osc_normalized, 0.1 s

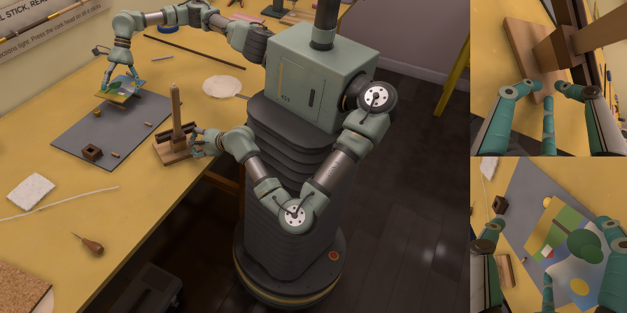R 374 -637 98, 51 26 -82, -73 -37 -58, 142, tips 0 -82 146, 75 40 142, -62 34 147. L 319 -239 39, 8 -82 -57, 5 -57 82, 24, tips 0 20 147, 17 -10 147, -17 -10 147. Base. Camera 862 523 921, -48 -51 -71, -72 69 0

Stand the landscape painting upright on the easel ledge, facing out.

[-0.003, 0.030, 0.045, 0.035, 0.016, -0.035, -0.80, 0.000, 0.000, 0.000, 0.000, 0.000, 0.000, 0.000, 0.000, 0.000, 0.000, 0.000, 0.000, 0.000, 0.000, 0.000, 0.60, 0.000, 0.000, 0.000, 0.000, 0.000, 0.000, 0.000, 0.000, 0.000, 0.000, 0.000, 0.000]
